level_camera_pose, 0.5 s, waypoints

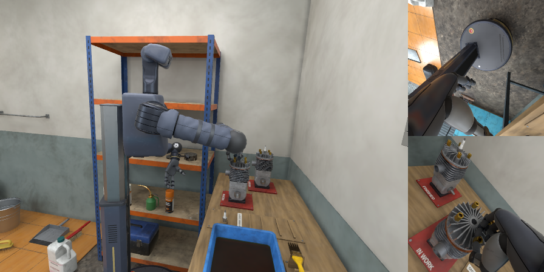R 196 348 1110, 0 100 0, 99 -1 16, 3, tips 15 34 107, 18 58 109, 6 45 63, -10 43 56, -22 41 51. L -133 484 1115, 42 40 -81, 60 -80 -8, 96, tips 15 12 123, 21 -106 124, 4 -106 125, -13 -107 122, -28 -104 102. Base. Camera 602, 1 18 98, 100 -5 0
R549587527500600500599499516003t500500500i500500500m500500500r500500500l500500500 L467621529542540419560420492096t500500500i500500500m500500500r500500500l500500500 B500500500

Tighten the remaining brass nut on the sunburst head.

R549587527500600500581500558011t501495500i499507499m500499506r501498505l500498504 L467621528542540419560420491096
